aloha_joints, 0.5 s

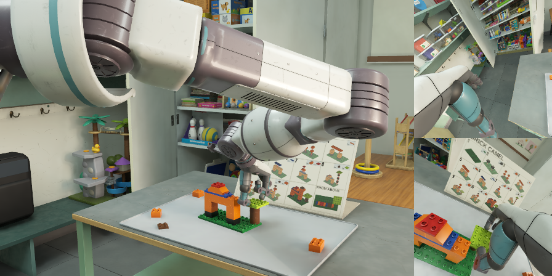R joints 78 58 -86 102 30 -69 93, 720 -352 79, 3 2 -100, 84 -54 2, 32, tips 24 23 136, 25 95 137, 9 56 78. L joints 94 51 -59 118 54 -106 73, 683 237 465, 0 0 -100, -93 -37 0, 119, tips 22 14 152, 30 -130 154, 6 -130 154. Torso joints 520. Camera -559 -514 522, 96 23 -18, 24 -97 -1
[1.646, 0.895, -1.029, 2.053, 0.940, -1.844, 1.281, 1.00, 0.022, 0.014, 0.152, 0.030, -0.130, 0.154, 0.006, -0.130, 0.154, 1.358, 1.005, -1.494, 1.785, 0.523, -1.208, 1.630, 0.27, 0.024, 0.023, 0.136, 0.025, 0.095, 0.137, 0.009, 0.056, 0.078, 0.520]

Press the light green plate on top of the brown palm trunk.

[1.648, 0.889, -1.030, 2.044, 0.938, -1.844, 1.277, 1.00, 0.022, 0.014, 0.152, 0.030, -0.130, 0.154, 0.006, -0.130, 0.154, 1.337, 0.983, -1.501, 1.754, 0.491, -1.201, 1.638, 0.14, 0.024, 0.032, 0.134, 0.025, 0.085, 0.135, 0.009, 0.056, 0.078, 0.520]
